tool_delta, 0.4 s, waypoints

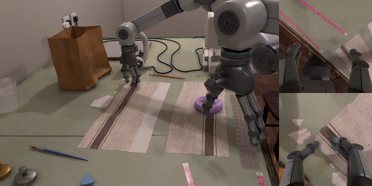R -78 547 1242, 0 100 0, 63 0 -78, 34, tips 0 -26 145, 12 24 146, -12 24 146. L 183 363 556, 0 100 0, -55 0 84, 126, tips 0 75 145, 12 -74 147, -12 -74 147. Camera 564, -3 44 90, 100 6 0

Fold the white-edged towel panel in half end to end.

R500503504500500500491t500505500i500496501m500496501 L500501500500500500500
